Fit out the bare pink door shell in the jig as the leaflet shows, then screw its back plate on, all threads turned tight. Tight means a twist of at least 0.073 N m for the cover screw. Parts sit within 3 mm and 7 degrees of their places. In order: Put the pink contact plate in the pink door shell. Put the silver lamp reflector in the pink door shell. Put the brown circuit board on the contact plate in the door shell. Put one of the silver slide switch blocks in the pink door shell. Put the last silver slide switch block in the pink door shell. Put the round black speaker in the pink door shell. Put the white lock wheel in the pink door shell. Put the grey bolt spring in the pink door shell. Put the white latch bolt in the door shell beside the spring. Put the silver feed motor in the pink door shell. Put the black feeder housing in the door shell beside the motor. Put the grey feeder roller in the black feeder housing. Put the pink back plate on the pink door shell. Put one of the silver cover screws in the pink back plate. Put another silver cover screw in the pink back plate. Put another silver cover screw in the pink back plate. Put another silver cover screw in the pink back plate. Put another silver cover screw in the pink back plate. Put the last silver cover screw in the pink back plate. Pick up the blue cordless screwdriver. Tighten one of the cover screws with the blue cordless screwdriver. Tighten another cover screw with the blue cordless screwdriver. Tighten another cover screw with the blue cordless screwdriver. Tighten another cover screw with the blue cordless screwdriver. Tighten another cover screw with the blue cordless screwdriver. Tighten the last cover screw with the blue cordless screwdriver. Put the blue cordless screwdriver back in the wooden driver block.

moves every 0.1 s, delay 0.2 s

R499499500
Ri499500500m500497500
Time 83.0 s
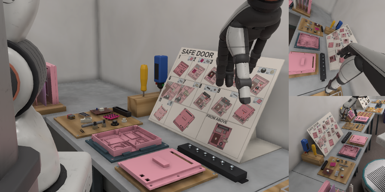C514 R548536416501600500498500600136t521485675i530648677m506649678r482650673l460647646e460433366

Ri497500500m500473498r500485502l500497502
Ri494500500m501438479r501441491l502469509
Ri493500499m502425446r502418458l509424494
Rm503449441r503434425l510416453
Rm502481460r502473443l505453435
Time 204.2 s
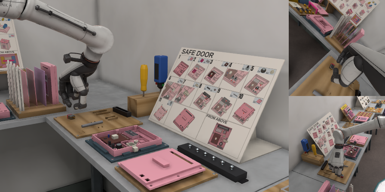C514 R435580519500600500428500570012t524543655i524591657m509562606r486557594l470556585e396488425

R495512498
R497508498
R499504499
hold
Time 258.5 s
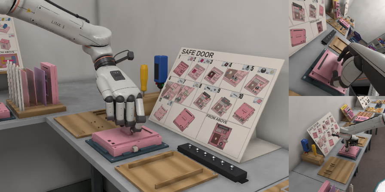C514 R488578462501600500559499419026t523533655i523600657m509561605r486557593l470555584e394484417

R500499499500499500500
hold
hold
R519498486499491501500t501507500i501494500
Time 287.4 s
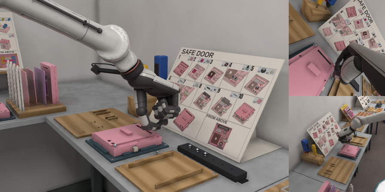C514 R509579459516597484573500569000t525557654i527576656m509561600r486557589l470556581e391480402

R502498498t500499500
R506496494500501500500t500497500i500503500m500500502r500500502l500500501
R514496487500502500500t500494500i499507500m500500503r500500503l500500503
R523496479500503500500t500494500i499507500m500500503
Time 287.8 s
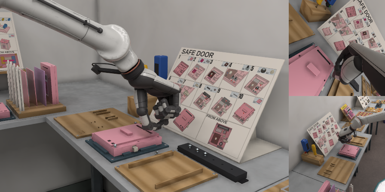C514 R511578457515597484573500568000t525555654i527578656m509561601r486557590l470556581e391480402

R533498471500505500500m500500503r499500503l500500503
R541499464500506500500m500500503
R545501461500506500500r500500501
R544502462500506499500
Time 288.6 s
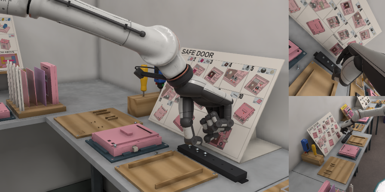C514 R541579431511598482583501556002t524549654i526584656m509561606r486557594l470556585e412488399

R504500496500501498500
hold
hold
hold
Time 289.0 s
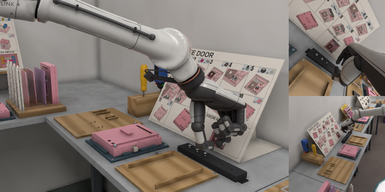C514 R545579428512598482583500555002t524549654i526584656m509561606r486557594l470556585e414490399

hold
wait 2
R496498501
R491496503501500501500
R481495507503499502500
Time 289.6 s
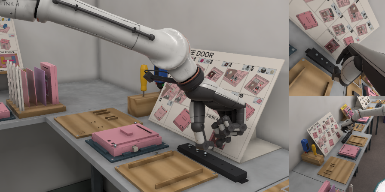C514 R544579428512598482583500555002t524549654i526584656m509561606r486557594l470556585e413489399

R469497511505499503500
R457498515506499504500
R449500518507498506500
R448503519508498507500
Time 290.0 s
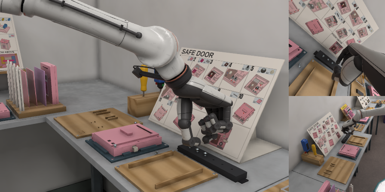C514 R531578433509599488583499556002t524549654i526584656m509561606r486557594l470556585e404484398

R455507516507499506500
R466511512505499505500
R478512508504499504500
R489510504
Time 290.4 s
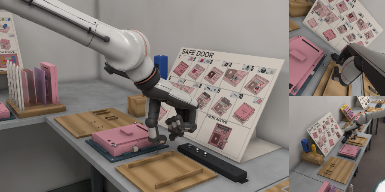C514 R512581441503600498581499558002t524549654i526584656m509561606r486557594l470556585e393480396

R496507501
R499504500
hold
hold
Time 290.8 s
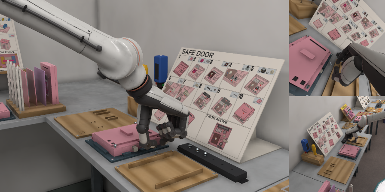C514 R509585442500600500581500559002t524549654i526584656m509561606r486557594l470556585e393480396

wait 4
R499500501
R499502503
R498505505
R497506505
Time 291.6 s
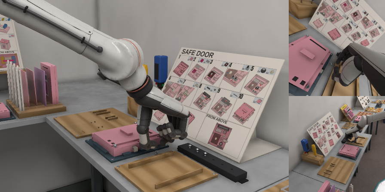C514 R509586443500600500581500559002t524549654i526584656m509561606r486557594l470556585e393480397

R498507505
R498507504
R498505503
R499503501
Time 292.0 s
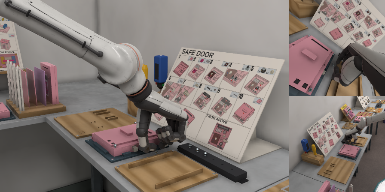C514 R509589445500600500581500558002t524549654i526584656m509561606r486557594l470556585e395480397

hold
R499500500
hold
hold
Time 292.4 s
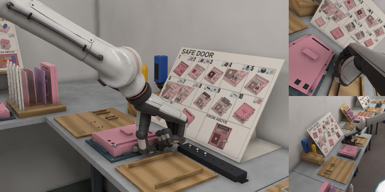C514 R509590445500600500581500559002t524549654i526584656m509561606r486557594l470556585e395480398

R499500500
R499501500
R499502500
R499502500
R499502500
hold
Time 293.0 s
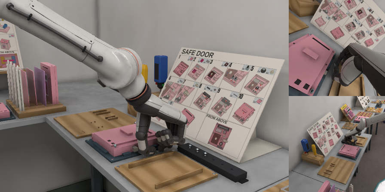C514 R508591445500600500581500559002t524549654i526584656m509561606r486557594l470556585e395480398

R500501500
hold
R499501500
hold
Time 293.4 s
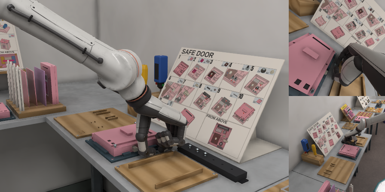C514 R509591445500600500581500559002t524549654i526584656m509561606r486557594l470556585e396481398

R499501500
Rt500500501
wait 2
R499498500
R499497501t499500500
hold
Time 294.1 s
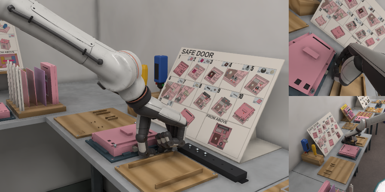C514 R508592445500600500581500558001t525550655i526584656m509561606r486557594l470556585e396481398

R499498502
R498499502
R497499502
hold
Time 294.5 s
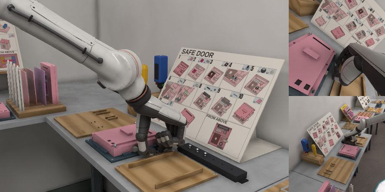C514 R508591446500600500581500559001t524550655i526584656m509561606r486557594l470556585e395481398

R498499501
R497499501
R496499501
R497499501
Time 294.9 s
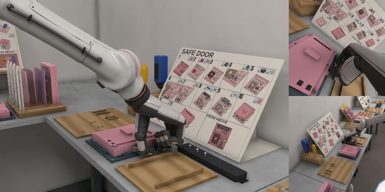C514 R508591446500600500581500559001t524550655i526584656m509561606r486557594l470556585e395480398

R497500501
hold
hold
hold
